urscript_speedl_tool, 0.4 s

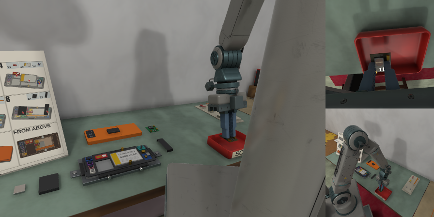R 214 270 551, 13 96 -23, 89 -1 46, 15. Base. Camera 325, 2 34 94, 100 -5 0

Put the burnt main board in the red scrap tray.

speedl(in_tool([0.020, -0.004, 0.056, 0.00, 0.00, 0.00]), a=5)
rq_move(233)
set_base([0.000, 0.000, 0.000])
